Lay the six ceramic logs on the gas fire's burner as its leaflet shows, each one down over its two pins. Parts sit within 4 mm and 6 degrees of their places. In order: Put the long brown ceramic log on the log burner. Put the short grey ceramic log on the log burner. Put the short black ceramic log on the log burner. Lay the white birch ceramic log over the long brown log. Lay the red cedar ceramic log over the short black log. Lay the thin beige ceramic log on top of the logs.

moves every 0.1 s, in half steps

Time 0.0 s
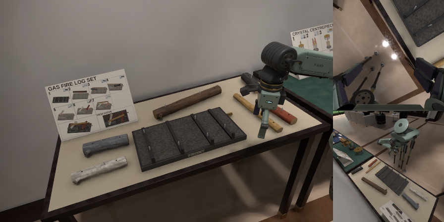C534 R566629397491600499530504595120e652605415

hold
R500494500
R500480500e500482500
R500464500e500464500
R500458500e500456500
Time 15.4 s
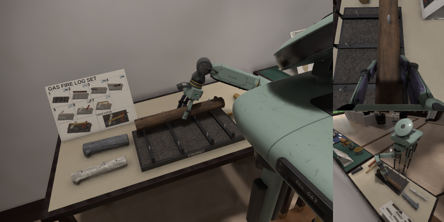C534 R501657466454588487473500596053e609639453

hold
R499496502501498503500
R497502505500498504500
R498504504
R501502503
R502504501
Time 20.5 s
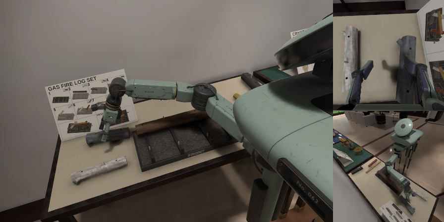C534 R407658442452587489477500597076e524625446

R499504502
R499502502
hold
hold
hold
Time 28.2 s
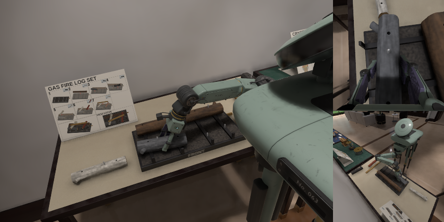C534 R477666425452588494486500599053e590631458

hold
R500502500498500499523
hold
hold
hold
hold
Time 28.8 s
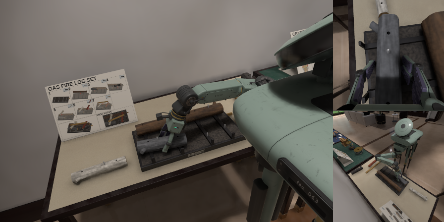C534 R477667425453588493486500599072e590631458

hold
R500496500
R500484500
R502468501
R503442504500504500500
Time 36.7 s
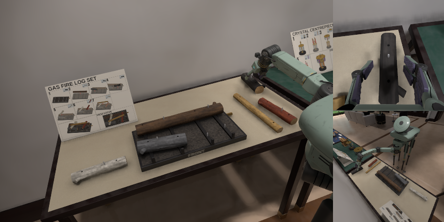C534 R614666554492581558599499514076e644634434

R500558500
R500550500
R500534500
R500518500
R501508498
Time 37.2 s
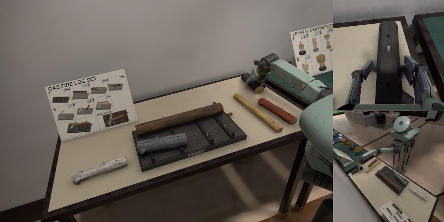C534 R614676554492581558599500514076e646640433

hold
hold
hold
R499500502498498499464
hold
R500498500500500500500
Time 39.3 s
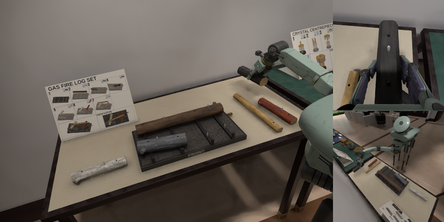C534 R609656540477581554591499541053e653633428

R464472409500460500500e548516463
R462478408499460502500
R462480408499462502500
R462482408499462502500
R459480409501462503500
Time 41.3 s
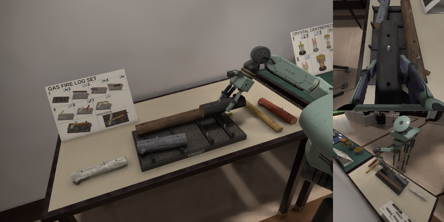C534 R548644452444581482470500595053e653640428

R449546451499464502500
R471556470499470502500
R488554484499478502500
R497536494500488500500
R501518498
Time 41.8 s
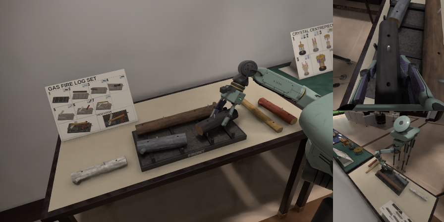C534 R541657446449581471450500587053e646648432

hold
hold
R502496501499500502500
hold
hold
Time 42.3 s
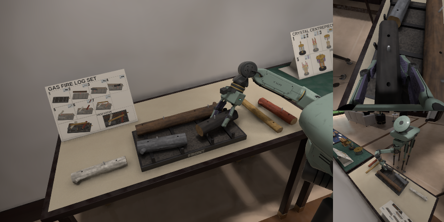C534 R542657446449581471450500587053e647649432

R497500501
R497504501501502503500
R497506501
R499504502
R500508500499500502500
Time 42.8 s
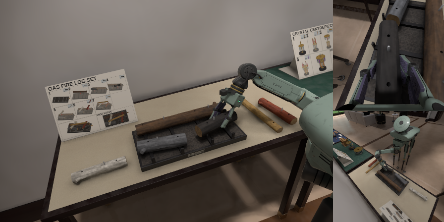C534 R541659446448581471451500587053e647651432

R501512498
R501516498
R500518500
R500518500
R502516501
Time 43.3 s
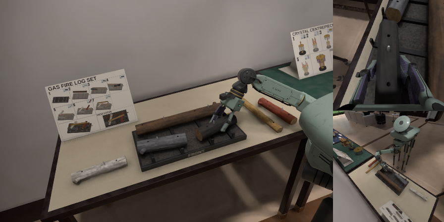C534 R541665446448580471451500587053e647654431

R500508500
R500500500
hold
hold
R500502500500500500512
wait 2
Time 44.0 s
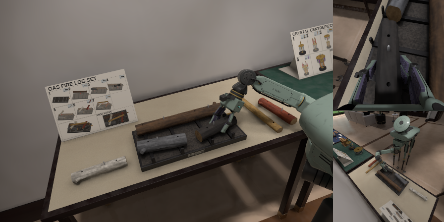C534 R541666446448580471451499587061e648655430

hold
hold
hold
R500492500
R500478500
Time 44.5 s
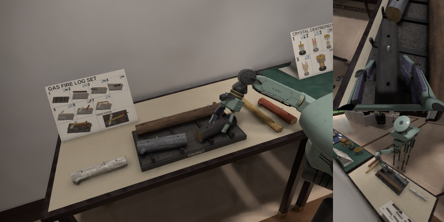C534 R541665446448580471451499587066e648655430

R498456499
R492430498
R467428489
R432448478500502500500
R406472471498504499500
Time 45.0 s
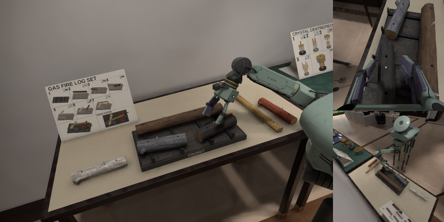C534 R530650443448581472452500588066e641644436

R398488469500504500500
R398494469500504500500
R397498471500504500500
R396500470501504503500
R397502471501506503500
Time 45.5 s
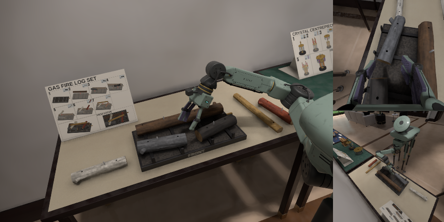C534 R502648434447581473455500589066e619636443

R398502469
R398500469500504500500
R397502468500504500500
R396502470502506501500
R397502471
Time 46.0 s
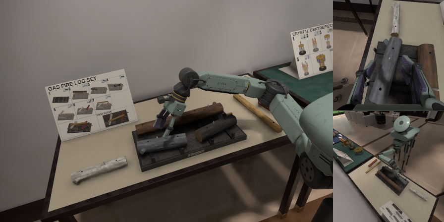C534 R474649426447581475458501591066e595629445

R397500471501504503500
R397502471501506503500
R397502471
R397500468502504501500e404494467
R396502470500506500500
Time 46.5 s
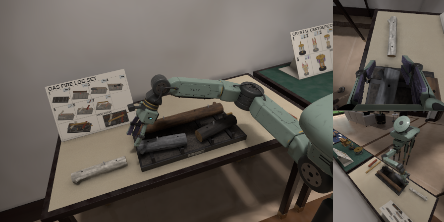C534 R446648417446581477461501592066e568625439

R397504471
R397502471502504501500
R399508472502506501500
R399514472
R409524475501504503500
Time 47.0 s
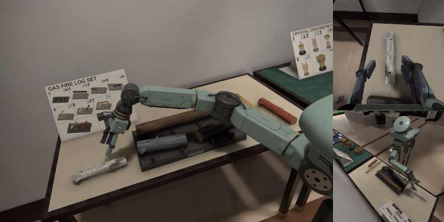C534 R418650408446581478464501593066e541624422

R423536478
R449538488503504502500
R475534495502504501500
R490524501
hold
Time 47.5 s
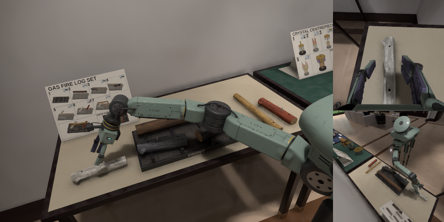C534 R409658406445581480466501594066e531627412

hold
hold
R501516503502502501500
R500532504
R500550504
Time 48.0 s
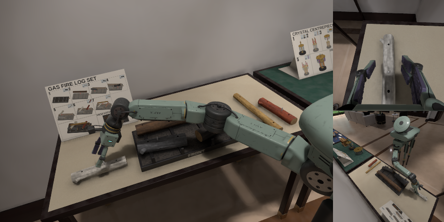C534 R409662406444581481467500595066e532629413

R501560503
R500558500
R502548501
R500532500
R500520500
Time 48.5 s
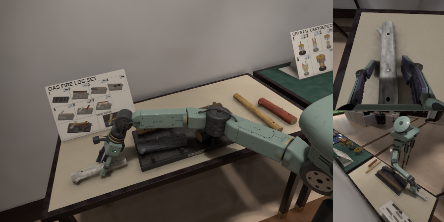C534 R409675407444581481467500594066e533636416

R500508500
hold
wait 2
R500500500500500500462
hold
hold
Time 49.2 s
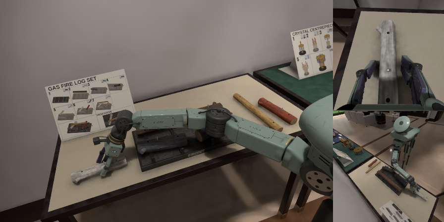C534 R409676407444581481467500594062e533636416

hold
hold
hold
hold
hold
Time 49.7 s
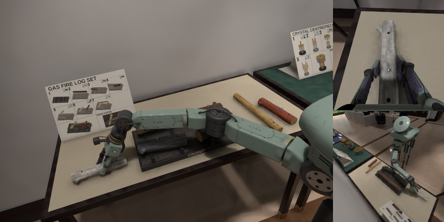C534 R409676407444581481467500594041e533636416

hold
hold
R500492500
R500476500
R500452500502508501500
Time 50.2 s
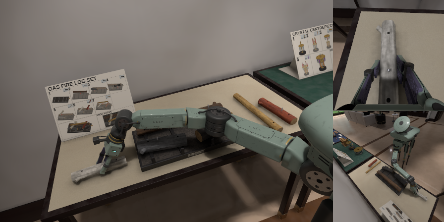C534 R409675407445581481467500595040e533635416

R504430500502520501500
R520424502500534500500
R535428503499544502500
R550444505499548502500
R561458506498550499500
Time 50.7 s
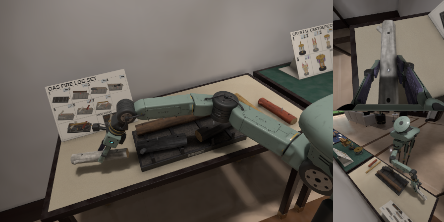C534 R416657407441581501500499600040e540621420

R568466506498552499500
R570472507500550500500
R573476508500552500500e535462510
R571478512498550499500e521492512
R568478517498550499500e516506513
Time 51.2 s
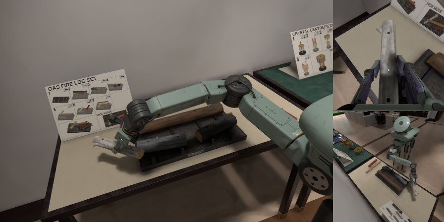C534 R435650410448581529548499588040e551609424

R567478523500552500500e510496506
R568478531500554500500e509496505
R565476536500552500500e504504505
R560478540500550500500e503498502
R557478545500552500500
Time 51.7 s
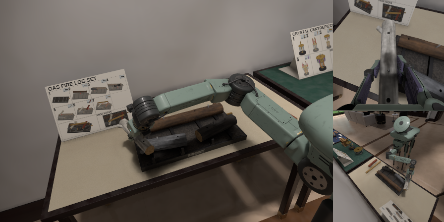C534 R453645418468580550584500555040e554609426

R554478551500552500500
R552480554501554498500
R551482556501552498500e502480492
R550486555500550500500e504480493
R547496551500548500500e500490496
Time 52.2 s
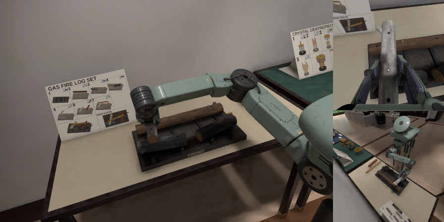C534 R467640433495581559600500508040e555604425

R537512541500544500500
R524522527500532500500
R512524511501516498500
R503514502503506499500
R499504497
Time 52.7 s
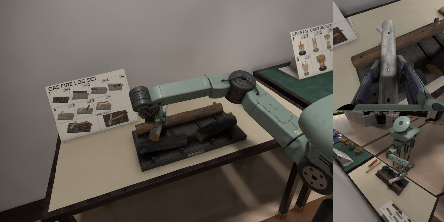C534 R473645439510580559599500483040e554606425

R499498497500500500500
hold
hold
R502506501
R501514503
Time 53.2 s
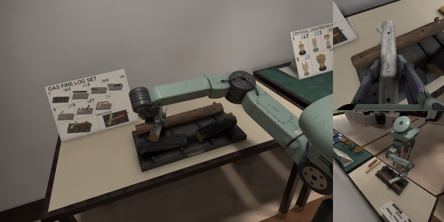C534 R473646439510581558599500483040e554606425

R499516502
R500516500
R501516498
R501516498
R501516498
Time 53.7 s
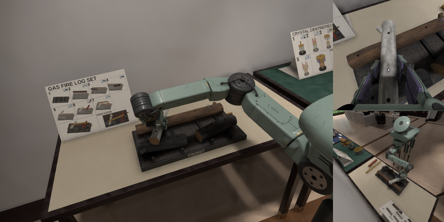C534 R473651440510581558599500483040e554609426

R500516500
hold
hold
hold
R500502500500500500523
hold
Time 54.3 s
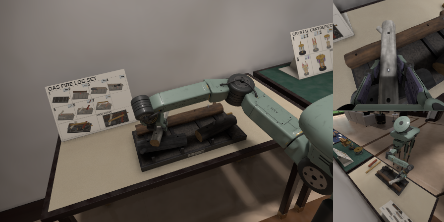C534 R473653440510581558599500483041e554610427

hold
hold
hold
hold
R500492500
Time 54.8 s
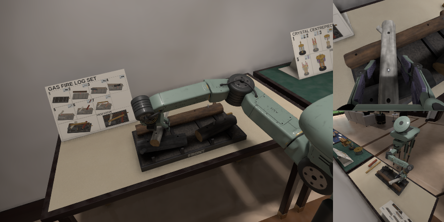C534 R473654440510581558599500483064e554610427

R500476500
R503450499500498500500
R506422501
R530418508500496500500
R565438515500492500500
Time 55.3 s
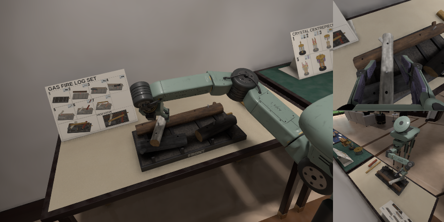C534 R475639440509581559599500485064e557603425

R594464525500490500500
R605488529500488500500
R605502529498488499500e617504540
R610512529498490499500
R610516529498490499500
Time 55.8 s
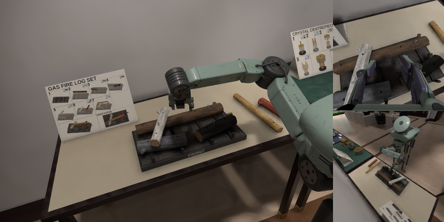C534 R503635447502580559600501496064e588600435

R606516527498490499500
R608516528497490498500
R610516529497490498500
R608516528498490499500e621540492
R606516527498490499500
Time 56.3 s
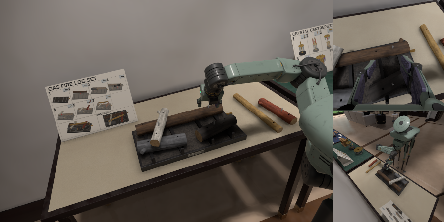C534 R533639455496581558600501507064e622607436

R605516529498490499500e623526463
R604516528498490499500e623516447
R608514528499490497500e622530442
R606514527498490499500
R606516527498490499500
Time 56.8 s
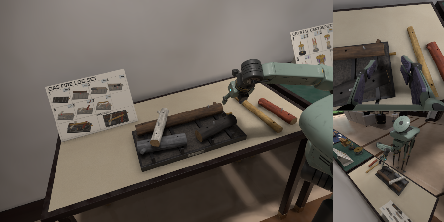C534 R562643463490582557599500517064e655617423

R606516527500490500500
R608514528500488500500
R606514527498488499500
R608516528498490499500
R606516527499490497500
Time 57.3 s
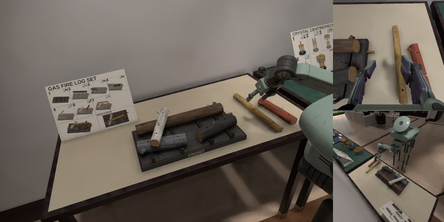C534 R591647470484582555596500528064e676634403

R604516528501490498500
R604520528500490500500
R597526524498490499500
R584532521498492499500
R560532515500494500500
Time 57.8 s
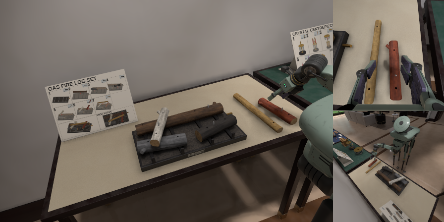C534 R618654477479583552593501537064e684647387

R532526509501496498500e502532485
R514518503501498498500e497520496
Re498506499
R500502500
hold
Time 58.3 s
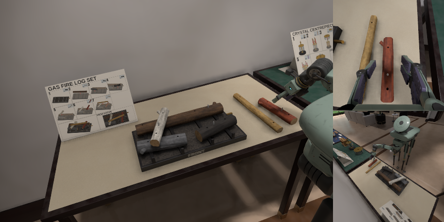C534 R623658478478582552592500539064e684652384

hold
R498516499
R499532497498502499500
R499548497
R498560499
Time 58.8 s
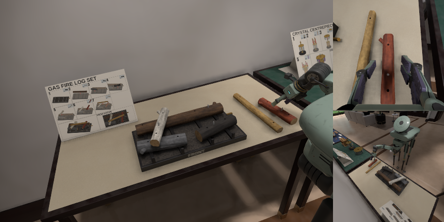C534 R622664478479583552592500538064e684656383

R498556499
R500546500
R500532500
R500520500
hold
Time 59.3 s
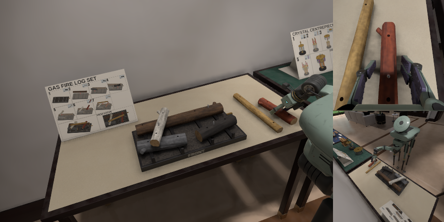C534 R622676478479583552592500538064e684663380

R501502498
hold
hold
R500500500500500500464
hold
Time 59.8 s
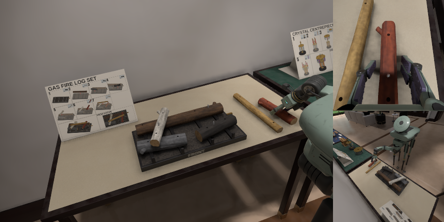C534 R622676478479583552592500538062e684663380

hold
hold
hold
hold
hold
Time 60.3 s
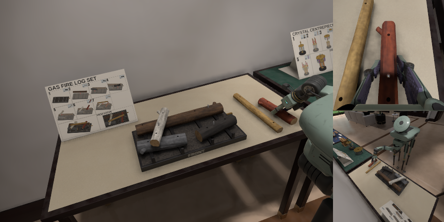C534 R622676478479583552592500538041e684663380

hold
R500498500
R500486500
R500466500
R500434500
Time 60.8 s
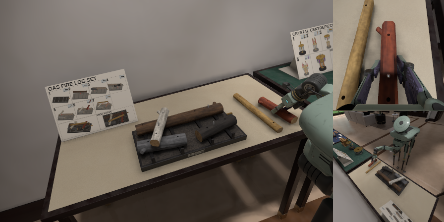C534 R622673478479583551592500538040e684661381

R498406499502498501500
R490394492502488501500
R476398485502476501500
R450418470502466501500
R427442455502458501500
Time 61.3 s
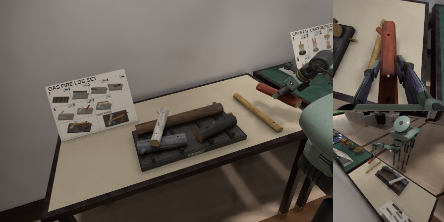C534 R617648474470583547585500553040e684646387

R414464445502456501500
R409476441500456500500
R408484440500456500500
R404488438500456500500e480504544
R408492440500456500500
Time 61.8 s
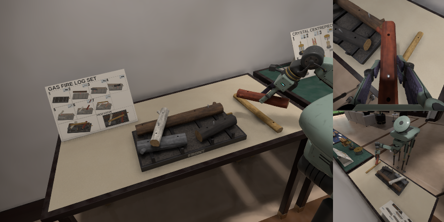C534 R592642458454583532556499583040e680644397

R409492441499456502500
R408490440501456503500
R406490439501456503500
R408490440500456500500
R409490441500456500500
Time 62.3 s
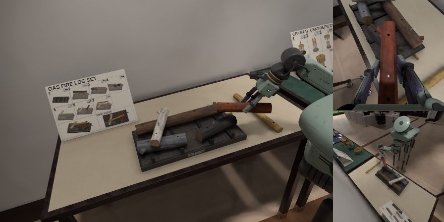C534 R566640442445583510517499599040e670641413

R409490441499456502500
R408488440499456502500
R409488441499458502500
R409490441501458503500
R409490441501458503500
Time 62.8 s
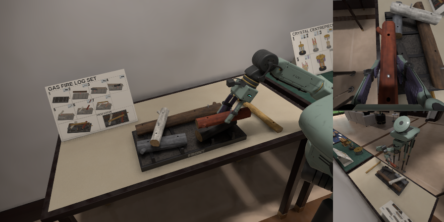C534 R541637425446583487476500597040e650636430

R411490442499458502500
R412488440499456502500
R413490443499458502500
R411490442500458500500
R409490441500456500500
